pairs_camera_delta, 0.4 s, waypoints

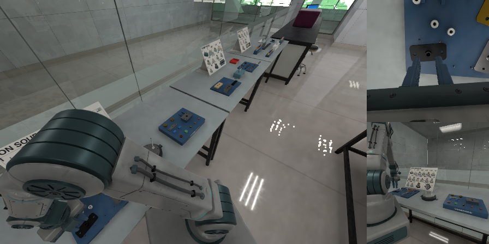R -394 385 508, -1 70 71, 48 -62 62, 26. Base. Camera 698, 0 -71 -71

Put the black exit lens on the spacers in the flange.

position x=+1 y=+24 z=+26 rotation rx=+0.0 ry=+0.4 rz=-0.3 | base forward=+0 left=+0 turn_left=+0.0
